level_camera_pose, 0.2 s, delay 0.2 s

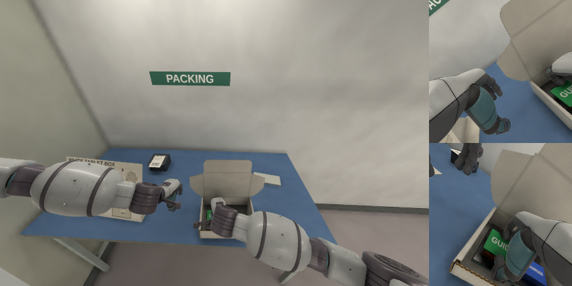R 11 720 366, 0 100 2, 0 -2 100, 28, tips 25 25 134, 25 93 135, 9 54 88. L -185 619 399, 1 100 7, -9 7 -99, 61, tips 21 -17 153, 30 -99 154, 6 -99 154. Base. Head 17 36. Camera 1552, 0 58 81, 100 0 0
R503680341500600502500498600028t500500500i500500500m500500500 L454655350501600507491507401061t500500500i500500500m500500500 B500500500 E500500

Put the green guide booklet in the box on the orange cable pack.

R503679341500600502500498600033t497495505i499504508
